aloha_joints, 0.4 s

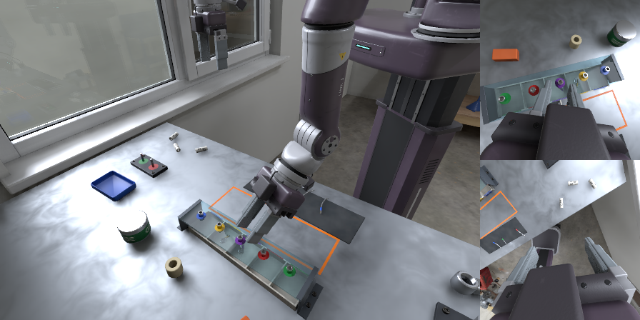R joints -6 23 27 92 0 38 -11, 463 -144 292, 1 0 -100, 29 -96 0, 94. L joints 11 50 54 79 0 -42 0, 485 276 70, 62 13 -77, 21 -98 0, 33. Torso joints 861. Camera 568 603 484, -18 -79 -58, -97 25 -4
[0.200, 0.867, 0.945, 1.375, 0.007, -0.736, 0.006, 0.36, -0.110, 0.398, 0.472, 1.601, -0.001, 0.660, -0.184, 1.00, 0.861]

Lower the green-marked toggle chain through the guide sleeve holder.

[0.160, 0.709, 0.953, 1.539, 0.017, -0.617, 0.162, 0.50, -0.110, 0.397, 0.472, 1.602, -0.001, 0.659, -0.184, 1.00, 0.861]
